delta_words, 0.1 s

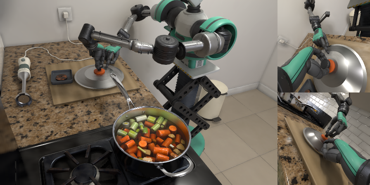R -122 595 1098, -19 89 -42, -38 -46 -80, 0, tips 33 78 95, 29 111 121, 5 40 64, -10 37 59, -22 37 54. L -163 524 980, 0 100 1, -14 1 -99, 32, tips 15 -23 124, 23 -70 125, 6 -70 125, -10 -43 56, -22 -42 51. Base. Camera 1521, 4 57 82, 100 -7 0

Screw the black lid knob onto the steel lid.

R left 1 down 2 away 1 tipaway 0t500500500i499496502m500500500r500500500l500500500 L down 2 cw 9 close 14t501489498i500505499m500505499r500500500l501501501 B500500500
